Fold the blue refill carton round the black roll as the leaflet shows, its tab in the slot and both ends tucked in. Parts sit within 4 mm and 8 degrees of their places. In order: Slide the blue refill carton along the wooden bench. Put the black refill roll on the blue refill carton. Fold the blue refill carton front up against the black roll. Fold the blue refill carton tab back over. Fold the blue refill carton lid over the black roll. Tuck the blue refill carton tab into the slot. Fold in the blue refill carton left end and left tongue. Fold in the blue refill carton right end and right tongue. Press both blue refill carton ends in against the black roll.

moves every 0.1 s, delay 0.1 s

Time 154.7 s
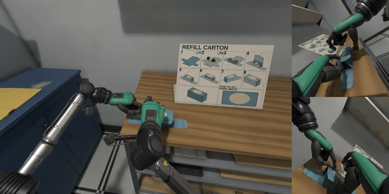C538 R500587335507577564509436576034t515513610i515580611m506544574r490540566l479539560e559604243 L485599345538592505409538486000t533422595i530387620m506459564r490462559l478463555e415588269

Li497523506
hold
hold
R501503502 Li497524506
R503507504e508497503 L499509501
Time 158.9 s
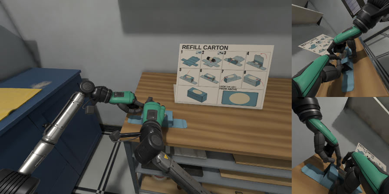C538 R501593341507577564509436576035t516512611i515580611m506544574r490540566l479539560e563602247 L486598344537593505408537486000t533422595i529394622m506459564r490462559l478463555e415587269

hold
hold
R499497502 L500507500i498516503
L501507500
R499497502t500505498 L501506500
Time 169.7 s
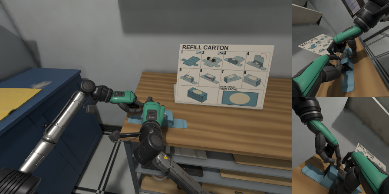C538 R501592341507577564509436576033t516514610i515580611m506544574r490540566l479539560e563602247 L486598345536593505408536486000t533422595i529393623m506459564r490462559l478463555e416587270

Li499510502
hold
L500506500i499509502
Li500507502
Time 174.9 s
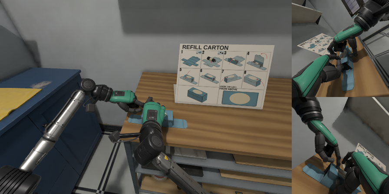C538 R501592340507577564509436576034t515512611i515580611m506544574r490540566l479539560e563602246 L486598345534594504407535487000t533422595i528390621m506459564r490462559l478463555e416586270

hold
hold
Li499504501
hold
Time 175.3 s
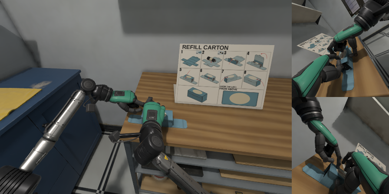C538 R501592340507577564509436576034t515512611i515580611m506544574r490540566l479539560e563602246 L486598345534594505407535487000t533422595i528391621m506459564r490462559l478463555e416586270

L500500500i499505502
L500499499
R499500500 L500498499
L499497500i500503501
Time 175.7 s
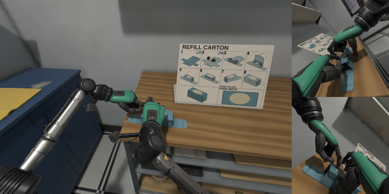C538 R501592340507577564509436576034t515512611i515580611m506544574r490540566l479539560e562602246 L486597345534594505407534486000t533422595i528392622m506459564r490462559l478463555e415586270

L499497500
hold
Li501497499
Li501496499
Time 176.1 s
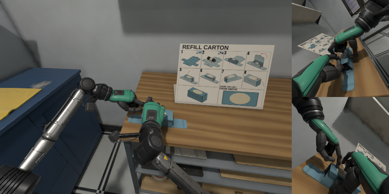C538 R501592340507577564509436576034t515512611i515580611m506544574r490540566l479539560e562602246 L485597345534594505407534486000t533422595i528394622m506459564r490462559l478463555e415586271

hold
hold
hold
hold
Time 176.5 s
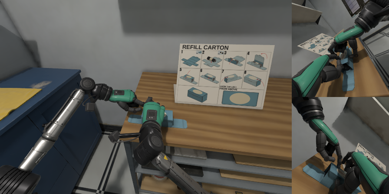C538 R501592340507577564509436576034t515512611i515580611m506544574r490540566l479539560e562602246 L485597345534594505407534486000t533422595i529391621m506459564r490462559l478463555e415586271

hold
hold
hold
hold
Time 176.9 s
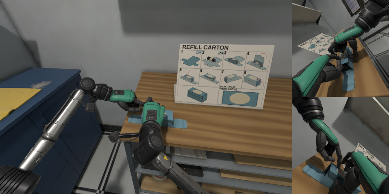C538 R501592340507577564509436576034t515512611i515580611m506544574r490540566l479539560e562602246 L485597345534594505407534486000t533422595i529391621m506459564r490462559l478463555e415586271

hold
hold
hold
hold
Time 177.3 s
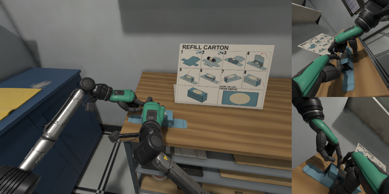C538 R501592340507577564509436576034t515512611i515580611m506544574r490540566l479539560e562602246 L485597345534594505407534486000t533422595i529391621m506459564r490462559l478463555e415586271

hold
hold
hold
hold
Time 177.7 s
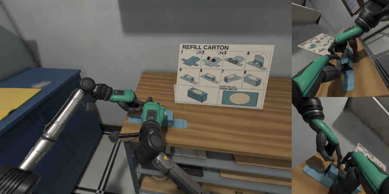C538 R501592340507577564509436576034t515512611i515580611m506544574r490540566l479539560e562602246 L485597345534594505407534486000t533422595i529391621m506459564r490462559l478463555e415586271

hold
hold
hold
hold
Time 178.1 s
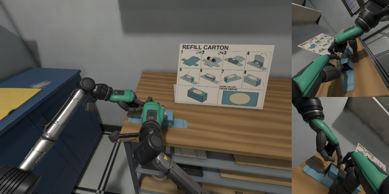C538 R501592340507577564509436576034t515512611i515580611m506544574r490540566l479539560e562602246 L485597345534594505407534486000t533422595i529391621m506459564r490462559l478463555e415586271

hold
hold
hold
hold
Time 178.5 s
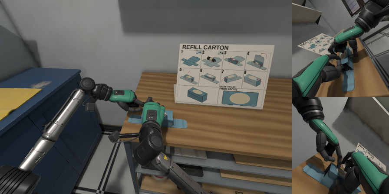C538 R501592340507577564509436576034t515512611i515580611m506544574r490540566l479539560e562602246 L485597345534594505407534486000t533422595i529391621m506459564r490462559l478463555e415586271

hold
hold
hold
hold
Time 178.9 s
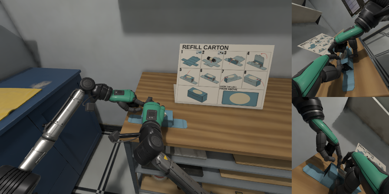C538 R501592340507577564509436576034t515512611i515580611m506544574r490540566l479539560e562602246 L485597345534594505407534486000t533422595i529391621m506459564r490462559l478463555e415586271

hold
hold
hold
hold
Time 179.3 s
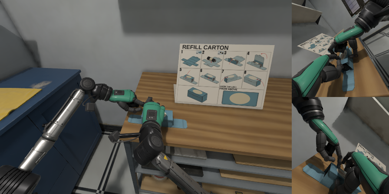C538 R501592340507577564509436576034t515512611i515580611m506544574r490540566l479539560e562602246 L485597345534594505407534486000t533422595i529391621m506459564r490462559l478463555e415586271

hold
hold
hold
hold
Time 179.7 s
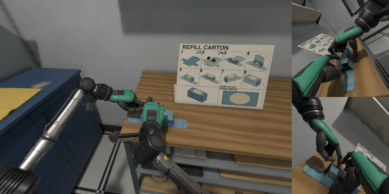C538 R501592340507577564509436576034t515512611i515580611m506544574r490540566l479539560e562602246 L485597345534594505407534486000t533422595i529391621m506459564r490462559l478463555e415586271

hold
hold
R490495498 L484499501501502498500
R481492498e485497509 L469499501501504496500
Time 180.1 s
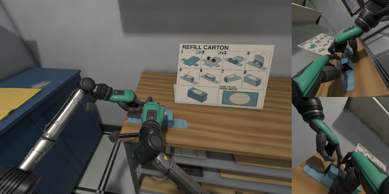C538 R500592340507577564509436576034t515512611i515580611m506544574r490540566l479539560e561602246 L483596345535594505407535488000t533422595i529391621m506459564r490462559l478463555e414586270

R479492500 L471506502501506492500
R485494502 L485514502500509489500
R493497502 L498518502500510487500
L505518502500509486500
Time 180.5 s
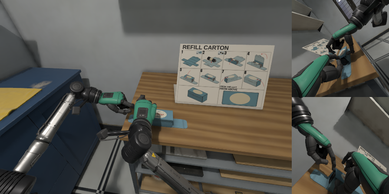C538 R493589340507577564509436576034t515512611i515580611m506544574r490540566l479539560e556601249 L476601345549587501413549498000t533422595i529391621m506459564r490462559l478463555e415587269

L509516500500506488500
L509512499500504492500
L505506499500502496500
L502502499
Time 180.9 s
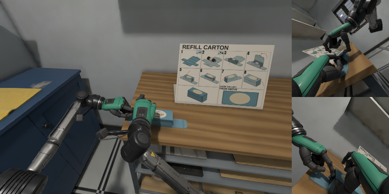C538 R493589340507577564509436576034t515512611i515580611m506544574r490540566l479539560e556601249 L480606345560580497420560504000t533422595i529391621m506459564r490462559l478463555e420589270

hold
hold
L500499500
hold
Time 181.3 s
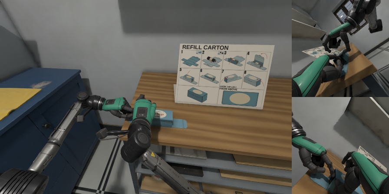C538 R493589340507577564509436576034t515512611i515580611m506544574r490540566l479539560e556601249 L480606345560580497420560504000t533422595i529391621m506459564r490462559l478463555e420589270

R500500502 L501500498
R501500504 L502500496
R501499504 L502500495
R500499502 L501499495
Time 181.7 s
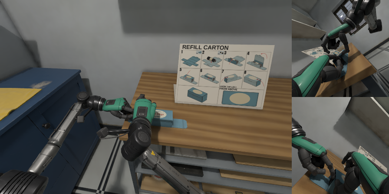C538 R494589342507577564509436576034t515512611i515580611m506544574r490540566l479539560e556601250 L480606344560580497420560504000t533422595i529391621m506459564r490462559l478463555e420589269

R500499502 L500499496
L499500497
R500500501 L499500497
R501500501t501501499 L500500497i501499500
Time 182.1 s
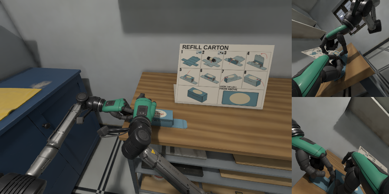C538 R494589342507577564509436576035t515512611i515580611m506544574r490540566l479539560e556600250 L480606343560580497420560504000t533422595i527391621m506459564r490462559l478463555e419590268

hold
Li502499500
R500500501 Li503499500
Rt500501500
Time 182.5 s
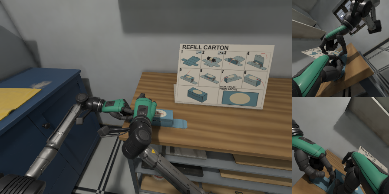C538 R494589342507577564509436576034t515512610i515580611m506544574r490540566l479539560e556600250 L480606342560580497420560504000t533422595i527390622m506459564r490462559l478463555e419590268

Li503499499
R500500501 L500499498i503498499
R500500502 Le496498499
L500500497i503499499
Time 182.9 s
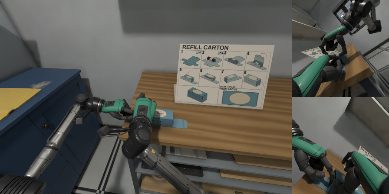C538 R494589343507577564509436576034t515513610i515580611m506544574r490540566l479539560e555600251 L480606342560580497420560503000t533422595i527390622m506459564r490462559l478463555e418590267

R501500502 Li504499499
hold
Li505500499
Rt501502500 Li506500499
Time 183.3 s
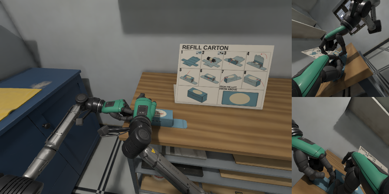C538 R494589343507577563509436576034t515512610i515580611m506544574r490540566l479539560e556600251 L480606342560580497420560503000t533422595i527390621m506459564r490462559l478463555e418590267

hold
Li506500500
L500499499i506500500
R500500501 L501499501
R500500500 L501500502i506501500
R500501499 L501500503
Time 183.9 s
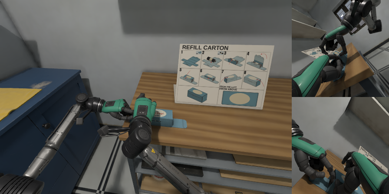C538 R494589342507577563509436576034t515513610i515580611m506544574r490540566l479539560e555600250 L480606343560580497420560503000t533422595i531391621m506459564r490462559l478463555e418590268

R500500498t500502500 L500499504
R500500497 L499499504
R500500497 L499500503i502500500
Rt500499500 Li497499500
